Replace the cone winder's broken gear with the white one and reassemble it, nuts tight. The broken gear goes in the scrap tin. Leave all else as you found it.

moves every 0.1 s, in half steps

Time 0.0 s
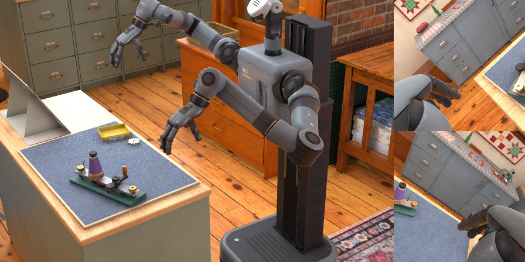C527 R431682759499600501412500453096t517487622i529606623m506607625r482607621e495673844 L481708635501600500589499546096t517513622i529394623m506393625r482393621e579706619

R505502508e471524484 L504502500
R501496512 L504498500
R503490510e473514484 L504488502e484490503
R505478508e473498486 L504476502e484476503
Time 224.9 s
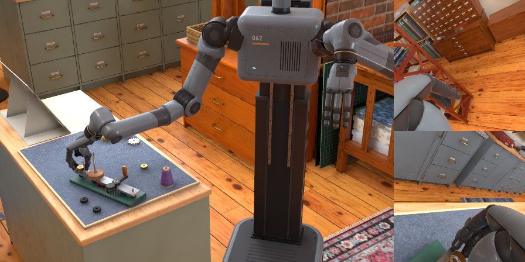C527 R384756689499600497404500529028t517524623i526569625m506569624r487540566e486716734 L587665591501600501529499596096t517513622i529394623m506393625r482393621e667663651

R502502504502500500500
hold
hold
R502500500t500504500i500496500m500495500
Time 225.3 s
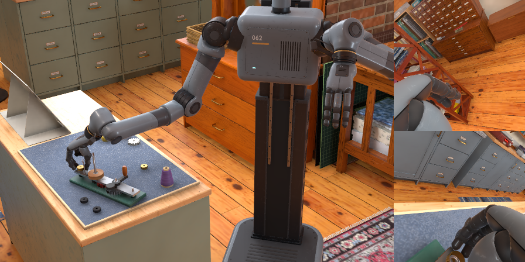C527 R383757690499600498405499531028t517524623i526569625m506569624r487540566e486716734 L587665591501600501529499596096t517513622i529394623m506393625r482393621e667663651

hold
Rt500504500i500495500
Rt500501500i500500499m500500499
Rt501506499i500499500m500499499r500500498
Rt501510497i500497499m500497498r500500497
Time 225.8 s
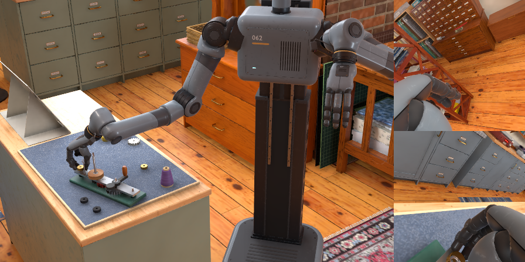C527 R383756690499600498405499530022t517527624i525566624m506565624r487540566e486715734 L587665591501600501529499596096t517513622i529394623m506393625r482393621e667663650

R502502502500476500500
R502502504500432500500t501511497i500495499m500494499r500500497
R502500504500402500500t501511498m500494499r500500497
R500500504498392500500i500495499
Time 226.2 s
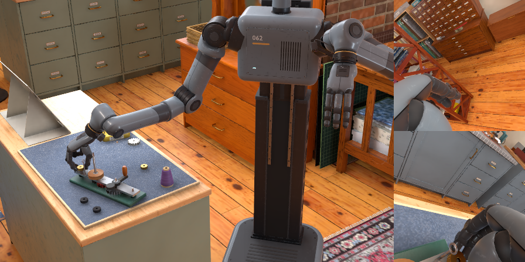C527 R384756689499600499401499487019t517529623i525565624m506564624r487540562e486716745 L587665591501600501529499596096t517513622i529394623m506393625r482393621e667663650

R500502504498392500500r500500497
R500502504498392500500t500511497m500495498
R500502504500392498500
R500504504500392498500r500501498
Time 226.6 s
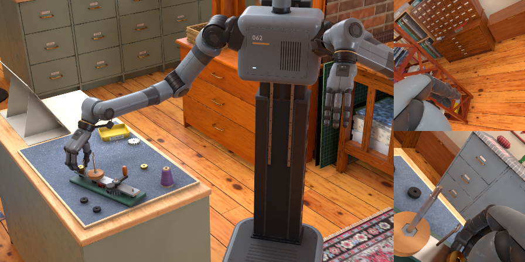C527 R384756689499600500442499419019t517529623i525564624m506564624r487540559e474705760 L587665591501600501529499596096t517513622i529394623m506393625r482393621e667663650

R500502504498416498500
R500500504496458500500
Rt500506498i500498499m500498499
Rt499500500i500499500m500499500r500499501
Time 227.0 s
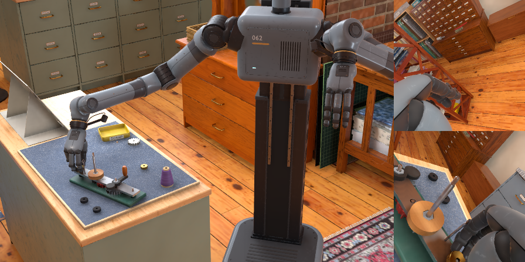C527 R384756689498600499477498403019t518529623i525565624m506564624r487541558e466699759 L587665591501600501529499596096t517513622i529394623m506393625r482393621e667663651

R500502502500524498500t500499500i500501500m500501500
R502502502500566498500t500498500i500502500m500502500
R504502502500594500500t500498500i500502500m500503500e553550486
R504500500500604500500i500502500
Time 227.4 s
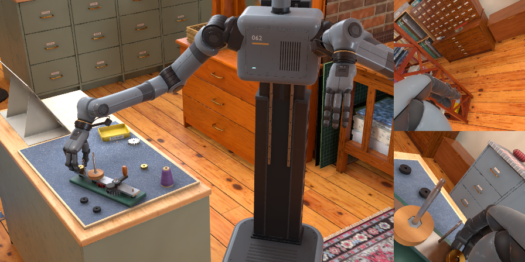C527 R383756689500600499447499415023t517526623i525567624m506565624r487540559e474705761 L587665591501600501529499596096t517513622i529394623m506393625r482393621e667663650

R504500496500608502500
R502500496500608502500
R502500498500608502500t499504500i500496500m500497500r500500508
R502502500502608500500i500498500m500499500
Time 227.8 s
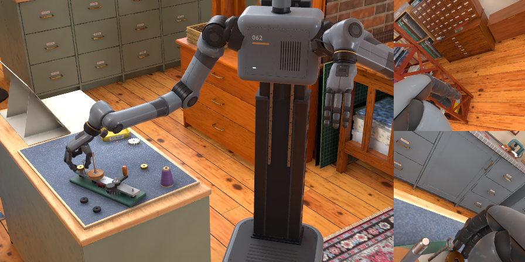C527 R383756690500600498400499490025t517525624i525568625m506566624r487540560e485715746 L587665591501600501529499596096t517513622i529394623m506393625r482393621e667663650

R504502498502588502500t500509498i500497499m500497499r500501504
R504500498502544502500t502513497i500496499m500496499r500500498
R502500502502512500500r500500497
Rt502511497i500495499m500494498r500500497
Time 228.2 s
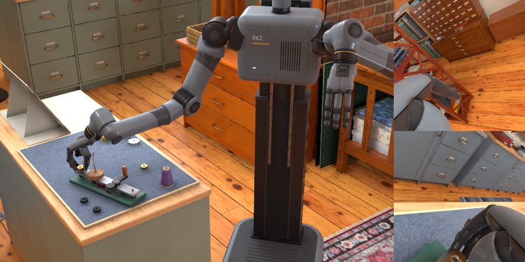C527 R384756689499600498405500530019t516529623i525565624m506565624r487540563e485715735 L587665591501600501529499596096t517513622i529394623m506393625r482393621e667663651

R500500504500480500500t501507498i500497499m500496498r500500497
R500502502500438500500
R502500502500404500500t501509498r500500497
R502500504500392500500t501511497i500497499m500496499e466478579
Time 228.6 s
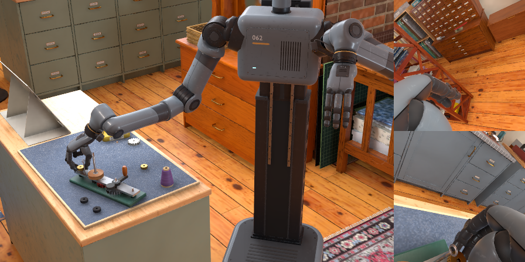C527 R384756689499600499401499489020t517528623i525564624m506564623r487540560e485715745 L587665591501600501529499596096t517513622i529394623m506393625r482393621e667663651

R502500504498392500500t501513497i500496499r500501497
R500500504498392500500t500512497
R500502504498390500500
R500502504498390498500r500501499e417434495
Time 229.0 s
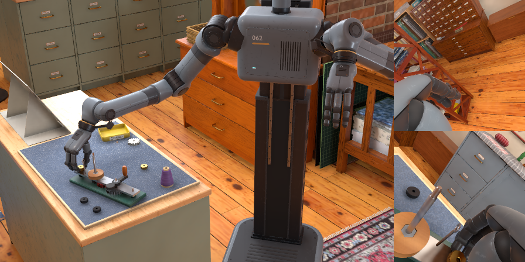C527 R384756689499600500440499420019t517529623i525565624m506564624r487541557e473705762 L587665591501600501529499596096t517513622i529394623m506393625r482393621e667663650

R500500504498412498500
R500500502496454500500
Rt500506498i500497499m500497499
Rt500501500i500499500m500499500
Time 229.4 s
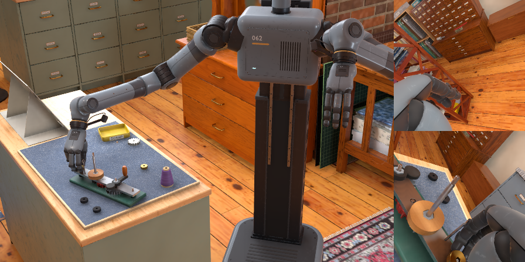C527 R384756689498600498477498403019t517529623i525565624m506564624r487542557e466698760 L587665591501600501529499596096t517513622i529394623m506393625r482393621e667663650

R500500500500520498500t500499500i500501500m500501500
R502502500502562498500t500499500i500502500m500502500
R504502500500592500500t500499500i500502500m500503500e547546490
R504500500498604502500m500502500
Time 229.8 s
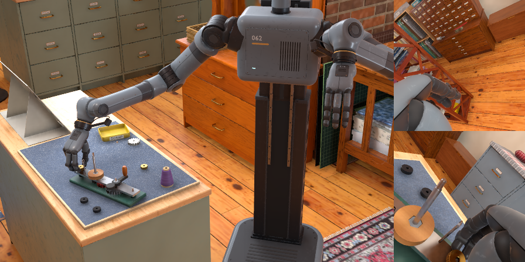C527 R383756689500600499440499420024t517526623i525567624m506566624r487542557e473704762 L587665591501600501529499596096t517513622i529394623m506393625r482393621e667663650

R504500498498606502500
R504500498500608500500
R502502498502610500500i500497500m500497500r500498510
R502502498502608500500
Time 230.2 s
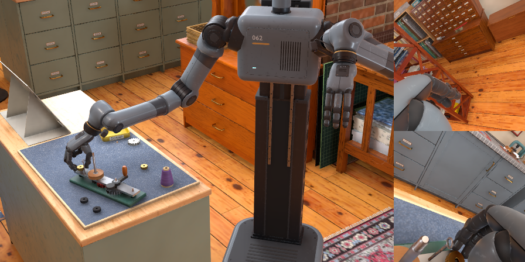C527 R383756690500600498401500489024t517526623i525567624m506567624r487541558e484714748 L587665591501600501529499596096t517513622i529394623m506393625r482393621e667663650

R502502500502590502500i500500501m500500501
R502500500502550502500t500506499i500501500m500501500r500500502
R504502502t501511498i500499500m500498499r500501498
R504502504t501512497i500497499m500496498r500500497
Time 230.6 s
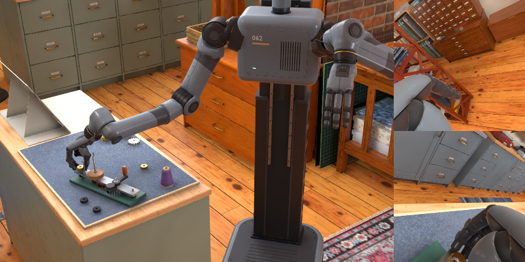C527 R383756689499600498405500530022t517528623i525566624m506566624r487540566e484715736 L587665591501600501529499596096t517513622i529394623m506393625r482393621e667663651

R502502504500484500500r500500497
R500502504500442500500t501511497i500497499m500495498r500500497
R500500504500406500500r500500497
R500500504500392500500t500510497r500500497e466476577
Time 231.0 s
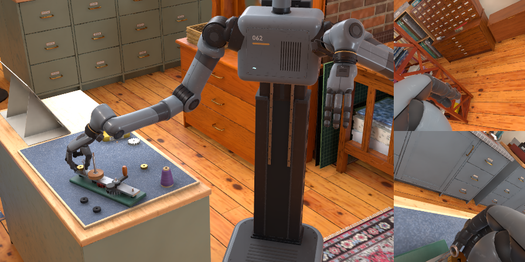C527 R384756689499600499400499491019t518529623i525565624m506565624r487540562e485715746 L588665591501600501529499596096t517513622i529394623m506393625r482393621e667663651

R500502506500390500500r500500497
R500502506498390500500m500496499
R498502504498392500500r500501498
R498502504498394498500e421436494
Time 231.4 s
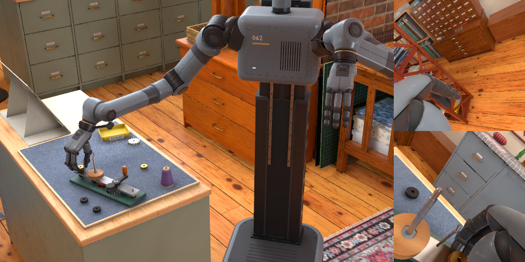C527 R384756689499600499431499428019t518529623i525565624m506565624r487540559e473704762 L587665591501600501529499596096t517513622i529394623m506393625r482393621e667663650

R498500504498408498500
R498500502498446500500t499510498r500501498
Rt499507498i500498499m500498499r500501499
R500498502498498500500t499502500i500499500m500499500r500500501
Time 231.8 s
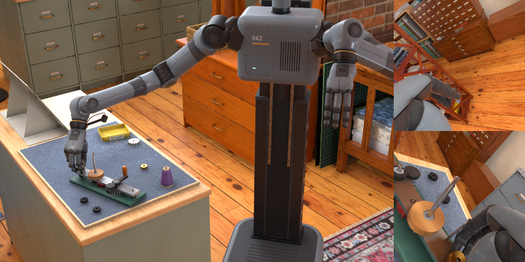C527 R384756689499600499476499403019t518529623i525565624m506565624r487542557e465697761 L587665591501600501529499596096t517513622i529394623m506393625r482393621e667663650

R500500502498514500500t500499500i500501500m500501500r500499501
R500502500500552500500i500502500m500502500
R500502500500586500500i500501500
R504500500498602500500m500501500e554556470
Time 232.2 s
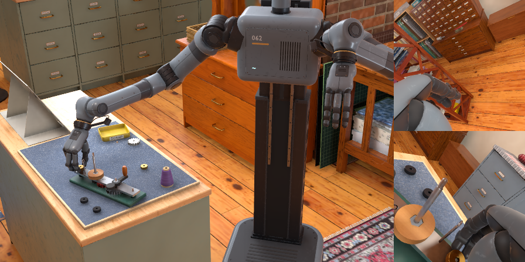C527 R383756689499600499444499417024t518527623i525567624m506567624r487541558e471702764 L587665591501600501529499596096t517513622i529394623m506393625r482393621e667663650

R506500498498606500500
R504500496500608500500
R502502496502608502500
R502502498502608502500t500501499
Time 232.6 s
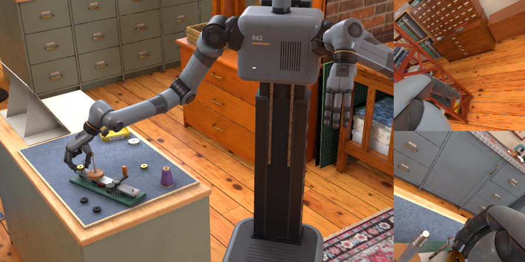C527 R384756689500600498401500484023t518527623i525567624m506567624r487541558e483713750 L587665591501600501529499596096t517513622i529394623m506393625r482393621e667663650

R502500500502598502500
R502500500502560502500
hold
Rt500502500
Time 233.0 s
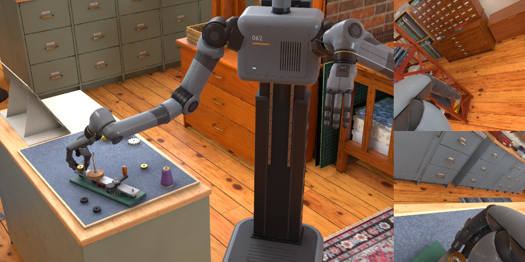C527 R383756689499600498405499530023t518527622i525567624m506567624r487541558e484715737 L587665590501600501529499596096t517513622i529394623m506393625r482393621e667663651

hold
hold
Rt499499501i500502501m500501501r500500503
Rt499498501i500500501m500500501r500499509
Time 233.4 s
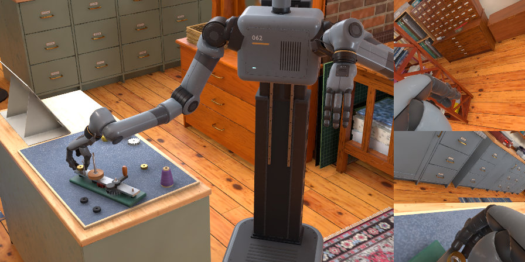C527 R384756689499600499405499530023t518527623i525567624m506567624r487541558e484715737 L587665591501600501529499596096t517513622i529394623m506393625r482393621e667663651

Rt499502500i500499500m500499500r500499508
Rt500509498i500495498m500495498r500500503
Rt501514497i499493498m500493498r500500497
Rr500500497
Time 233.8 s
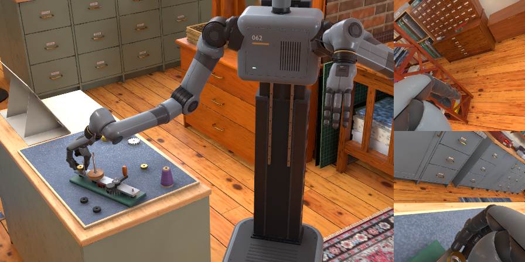C527 R384756689499600499405499530020t517528623i525565624m506565624r487540564e484715737 L587665591501600501529499596096t517513622i529394623m506393625r482393621e667663650

Rr500500497
R500502504500472498500r500500497
R500502504500428498500e488494551
R502502504498400500500r500500497
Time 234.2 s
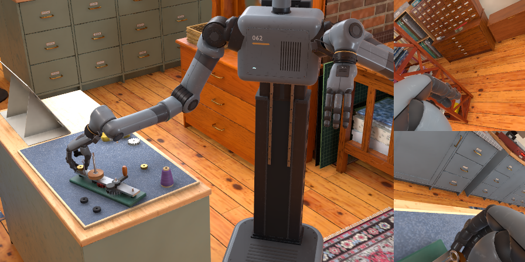C527 R384756689500600499400500505019t517529623i525564624m506564624r487540560e484715744 L588665590501600501529499596096t517513622i529394623m506393625r482393621e667663650

R502502506498392500500r500501497
R500502506498392500500
R500504504498392498500
R500504504498392498500t500511497r500501499
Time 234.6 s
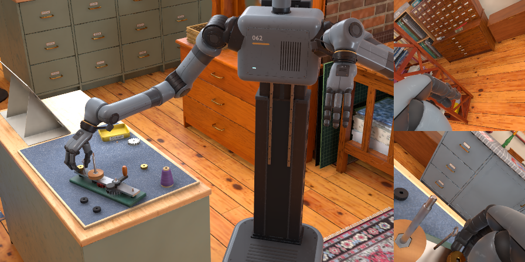C527 R384756689499600499428499431019t518529623i525564624m506564624r487541558e475706762 L587665591501600501529499596096t517513622i529394623m506393625r482393621e667663650

R500504506498394498500
R500502504498420500500
R500500502498460500500
Rt499506498i500498499m500498499
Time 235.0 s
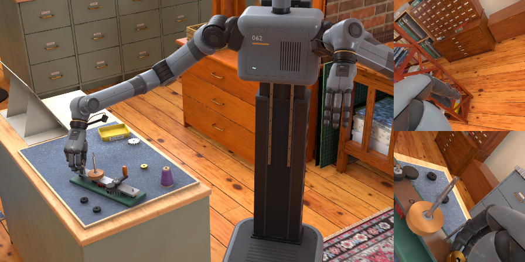C527 R384755689499600499476499403019t518529623i525565624m506564624r487542557e465696762 L587665591501600501529499596096t517513622i529394623m506393625r482393621e667663650

R500502502t499500500i500499500m500500501
R500502502500524498500t500499500i500501500m500501500
R500504502500564498500t500499500i500502500m500502500e528528500
R502504502500590500500t500499500i500502500m500502500
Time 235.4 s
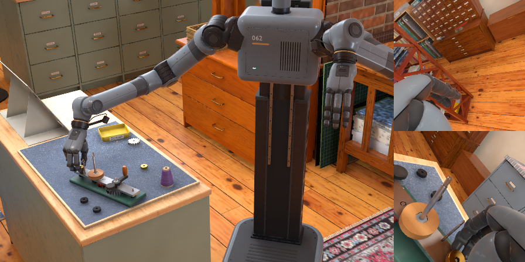C527 R383756689500600499456499410022t518527623i525566624m506565624r487542557e468699764 L587665591501600501529499596096t517513622i529394623m506393625r482393621e667663650

R504500500500598502500t500499500m500502500e552558468
R504498498500602502500
R504500496500606502500
R504502498500608502500t499503500i500501500m500497500r500498510
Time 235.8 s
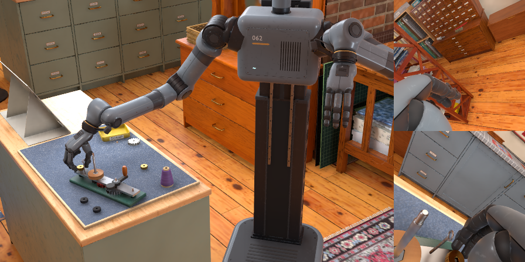C527 R384756690500600499410500457025t518526623i525568624m506567624r487542557e480711756 L587665591501600501529499596096t517513622i529394623m506393625r482393621e667663650

R502502498500608500500t500505499i500499500m500498500r500498509
R502502498502594500500t500510498i500497500m500496499r500499505
R504500498502554502500t501513497i500494499m500496498r500501498
R502500500r500500497
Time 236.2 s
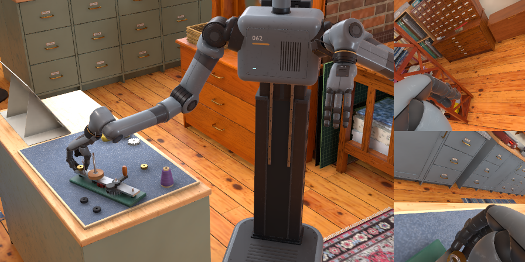C527 R384756689499600498404500529020t516529623i525565624m506565624r487540564e483714739 L587665591501600501529499596096t517513622i529394623m506393625r482393621e667663650

Rt502512497i500496499m500494498r500500497
R500500502500488500500r500500497
R500500502500446500500
R502500504500408500500r500500497e481484566
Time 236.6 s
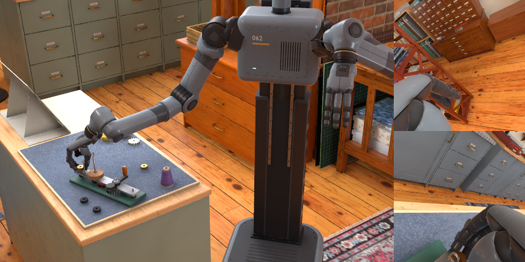C527 R384756689499600499401500513019t517529623i525565624m506564624r487540560e483714743 L587665591501600501529499596096t517513622i529394623m506393625r482393621e667663650

R502500504500394500500
R500502504498392500500
R500502504498392500500t500512497r500501499
R500502504498390500500
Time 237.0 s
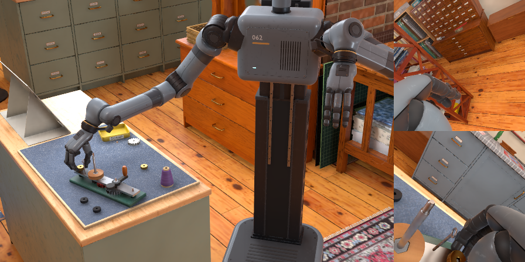C527 R384756689499600499422499437019t518529623i525565624m506564624r487541558e476706762 L587665591501600501529499596096t517513622i529394623m506393625r482393621e667663650

R500502504498396498500
R500502504498408498500i500496499r500501499e433450463
R500500502498442500500
R500500500498478500500t500509498i500497499m500496499
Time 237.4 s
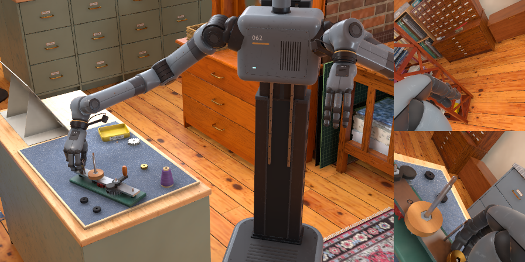C527 R384756689499600499475499403019t517529623i525565624m506564624r487542557e464695762 L587665591501600501529499596096t517513622i529394623m506393625r482393621e667663651

Rt500503500i500499500m500499500
R502500500498506500500t500499500i500501500m500501500r500499501
R502502500500544500500i500502500m500502500e525534484
R502504500500582498500t500499500i500502500m500502500
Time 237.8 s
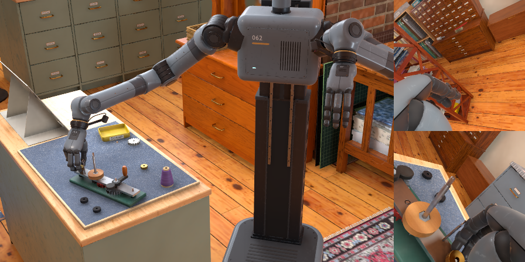C527 R383756689499600499463499407022t517527624i525566624m506565624r487541557e467698763 L587665591501600501529499596096t517513622i529394623m506393625r482393621e667663650

R504502500500600500500i500502500m500502500e556562471
R506500498500606502500t500499500
R504498496500608502500
R502500498500608502500t499503500i500499501m500498501r500499509
